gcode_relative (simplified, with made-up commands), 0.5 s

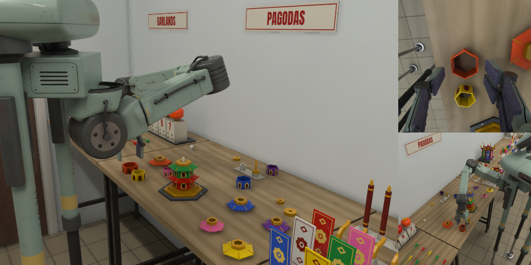R 242 439 67, -1 0 -100, 90 44 -1, 64. Base. Camera 402 -844 507, 7 96 -27, 100 -7 1

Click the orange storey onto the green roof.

G91 G1 X-1.2 Y1.8 Z-37.2 A0.4 B-0.2 C1.4 S64.2
